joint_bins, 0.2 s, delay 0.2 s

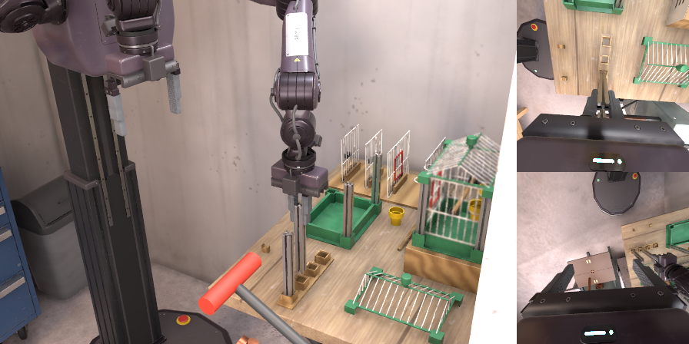R joints 132 46 -116 122 -79 26 162, 405 -184 478, 0 0 -100, 0 100 0, 110. L joints 81 14 -112 68 -64 0 65, 529 80 188, 0 1 -100, 99 16 0, 18. Torso joints 933. Base. Camera 1199 -756 863, -61 64 -47, 74 67 -4

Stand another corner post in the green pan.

128 128 128 128 128 128 127 255 129 162 126 166 130 115 129 0 128 128 128 128
